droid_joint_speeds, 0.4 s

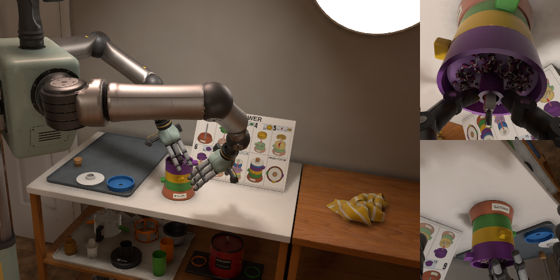R joints 96 30 -125 81 -30 30 -32, 605 -85 168, -4 54 -84, -100 -7 0, 126, tips 0 -75 145, 23 74 147, 0 74 147, -23 74 147. L joints 91 34 -113 103 -52 -22 50, 591 124 156, 38 -12 -92, 25 97 -2, 19, tips 0 20 144, 23 -80 144, 0 -17 146, -23 -80 144. Torso joints 845. Base. Camera -217 -1292 937, 51 76 -39, 84 -53 6

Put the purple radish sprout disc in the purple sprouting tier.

[0.00, 0.00, 0.00, 0.00, 0.00, 0.00, 0.00, 0.00, 0.000, 0.000, 0.000, 0.000, 0.000, 0.000, 0.000, 0.000, 0.000, 0.000, 0.000, 0.000, -0.08, -0.02, -0.02, -0.06, 0.08, -0.04, -0.06, 0.97, 0.000, 0.000, 0.000, 0.000, 0.000, 0.000, 0.000, 0.000, 0.000, 0.000, 0.000, 0.000, 0.000, 0.000, 0.000, 0.000]
